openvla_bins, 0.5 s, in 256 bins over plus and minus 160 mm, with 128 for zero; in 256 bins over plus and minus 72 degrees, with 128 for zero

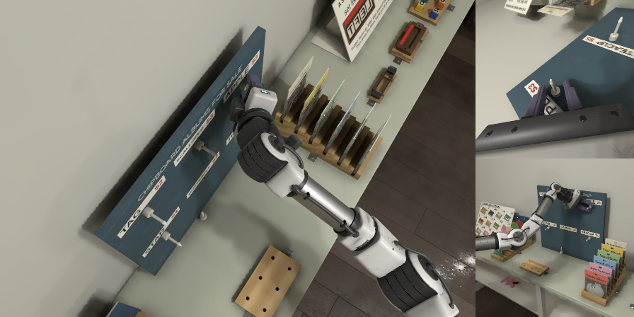R 23 -142 890, -8 -63 77, -31 75 58, 34. Base. Camera 1162, 0 -37 -93

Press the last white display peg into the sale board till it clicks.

142 144 119 129 129 126 80 128 128 128
